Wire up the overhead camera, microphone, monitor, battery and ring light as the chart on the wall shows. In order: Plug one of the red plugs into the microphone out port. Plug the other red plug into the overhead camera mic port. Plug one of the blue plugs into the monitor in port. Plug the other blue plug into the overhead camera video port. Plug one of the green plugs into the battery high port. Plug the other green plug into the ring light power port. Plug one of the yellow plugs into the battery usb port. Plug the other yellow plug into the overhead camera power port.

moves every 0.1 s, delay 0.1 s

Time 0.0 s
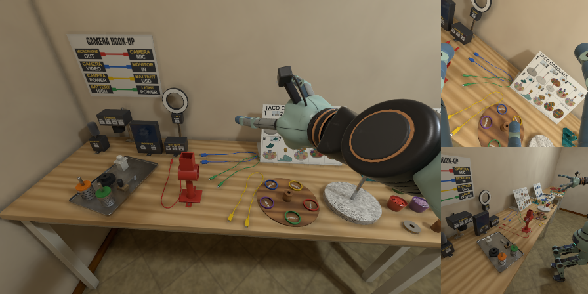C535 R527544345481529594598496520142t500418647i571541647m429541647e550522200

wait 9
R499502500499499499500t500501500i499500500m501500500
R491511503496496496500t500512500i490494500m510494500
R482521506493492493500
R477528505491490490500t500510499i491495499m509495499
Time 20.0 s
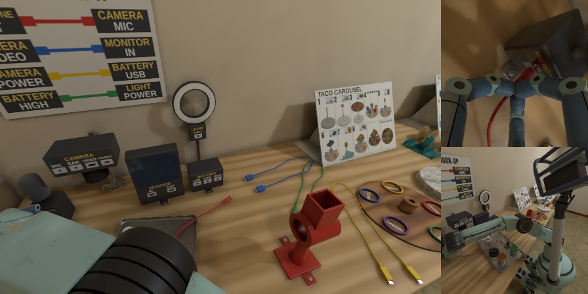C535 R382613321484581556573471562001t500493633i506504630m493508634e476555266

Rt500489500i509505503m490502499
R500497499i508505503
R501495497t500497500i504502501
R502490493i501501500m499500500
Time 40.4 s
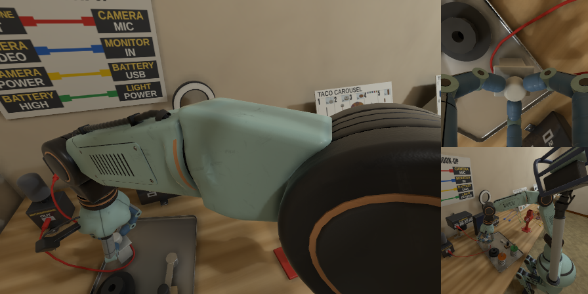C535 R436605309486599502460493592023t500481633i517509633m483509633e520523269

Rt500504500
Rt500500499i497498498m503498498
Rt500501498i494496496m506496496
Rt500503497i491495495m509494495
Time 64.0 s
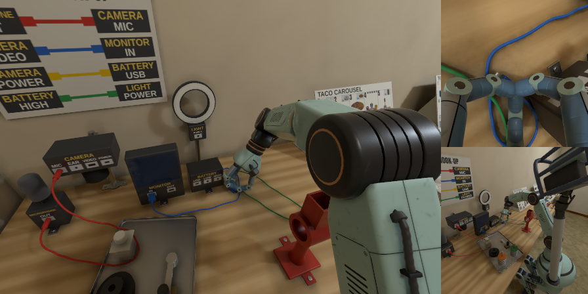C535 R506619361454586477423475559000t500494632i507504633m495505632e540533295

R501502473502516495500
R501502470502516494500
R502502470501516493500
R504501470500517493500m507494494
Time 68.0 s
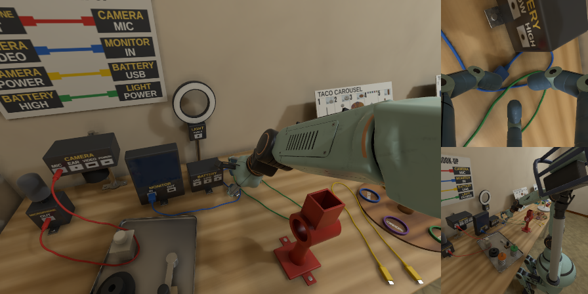C535 R509610361471583548553472580033t500476633i521512633m479512633e542515257

hold
R496510499501502501500
R492520500501503501500
R492523504501502500500
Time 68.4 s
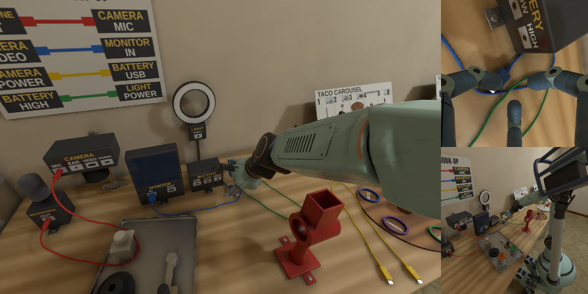C535 R508613361472582549555472579033t500476633i521512633m479512633e542515257

R494520508
R496515507
R498510504500500500500
R500506501
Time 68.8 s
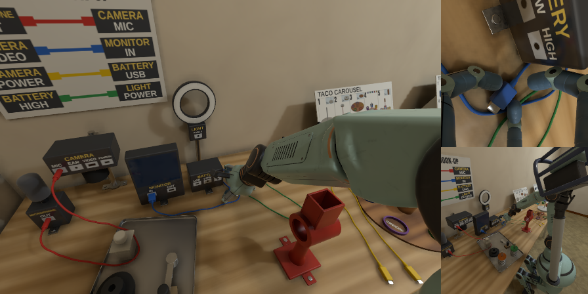C535 R506620363472582550556472578032t500476633i521512633m479512632e540517264

hold
hold
R498503501t500505500i496497500m502497501
R497503500
Ri495497500m502497501
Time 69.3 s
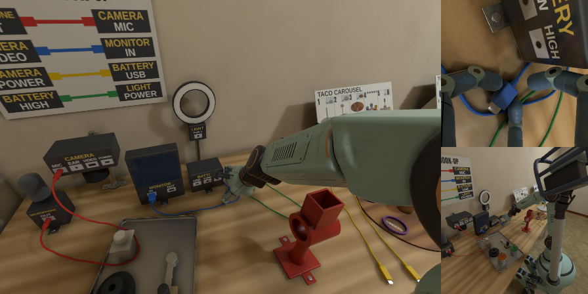C535 R506621363473582550556472578030t500477633i520512633m481512631e540517265

Rt500504500i495498500m502497501
Ri495498500m502497501
Rt500498500i495497500m498499501
Ri495497500
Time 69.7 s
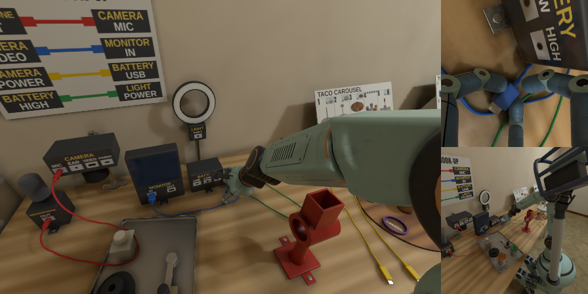C535 R506621363473582550556471578020t500482633i514509633m484512632e540517265

Ri495497500
R499498500i495497500
R500494498i495497499
R502489496i495497500
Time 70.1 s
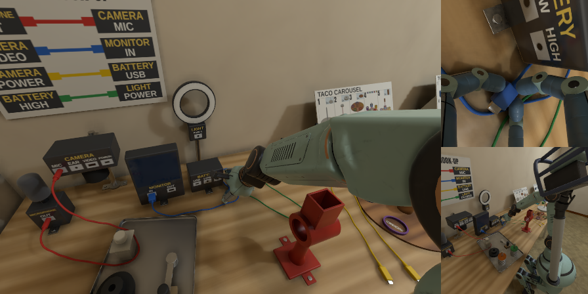C535 R506620363473582550556471578018t500480633i509505633m484512632e540517265

R503485494i495497500
R505485492i496497500
R505488490t500502500i499499499m501499500
R504493493t500506498i496498496m505497497
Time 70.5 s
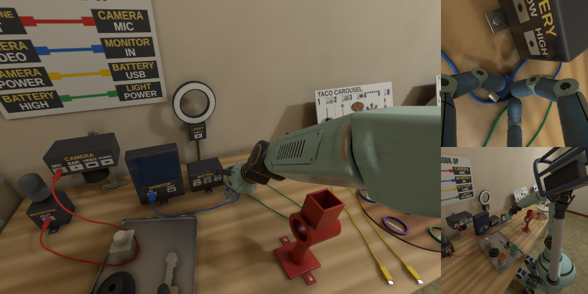C535 R507614360472582550556472578014t500479633i503501633m482510633e542515257

Rt500506500i501501500m504498500
Rt500505500m504498501
Rt500504501
Rt500505500m504498500
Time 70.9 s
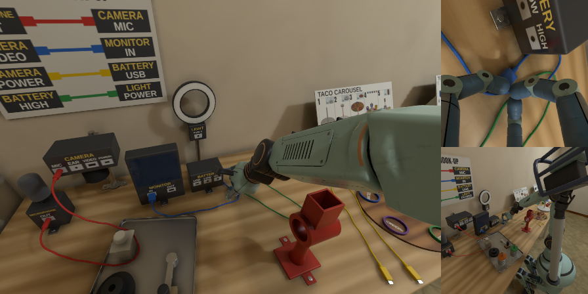C535 R508613359472582550556472578006t500486632i503502632m486508633e542515257

Rt500505500m504497500
R499500501499501500500t500497500i510505500m499500500
R495501508496506498500i510505500
R492502515493512496500
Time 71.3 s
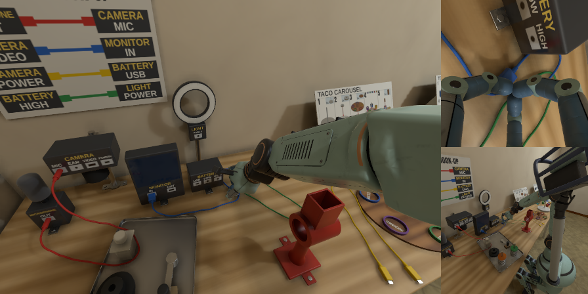C535 R508613359473582550557472578004t500489633i505504633m489506633e542515257

R490505519491515496500t500498500
R491507518492514497500
R493511514495509498500
R495514509
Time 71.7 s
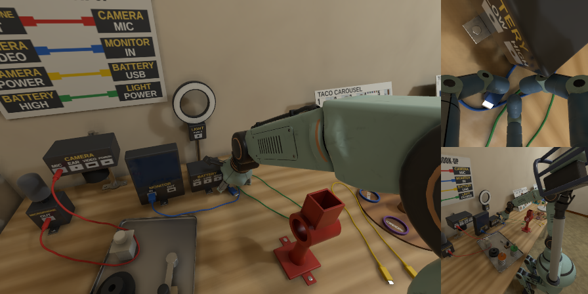C535 R504616367487590543570478568015t500485633i513508633m487507633e538519269

R497515504
R499513502
R500509500
R500504500
